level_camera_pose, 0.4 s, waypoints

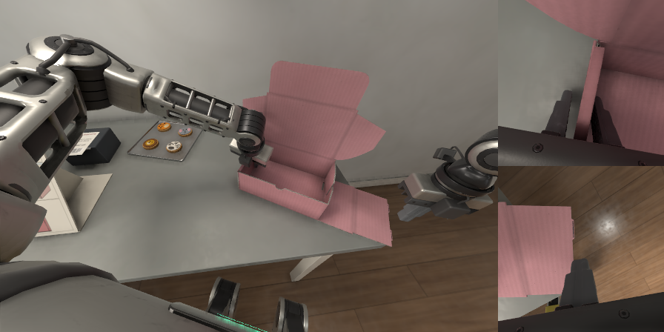R 378 375 183, 0 100 0, 97 0 -23, 0. L 10 395 382, 4 91 41, 89 15 -42, 25. Base. Head 15 48. Camera 420, 0 74 68, 100 0 0
R595594296500600500597500477000 L502599345504591541589515458025 B500500500 E500500

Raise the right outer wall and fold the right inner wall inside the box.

R595604295500600501591500458001 L503601346503591542590517459025 B499500500
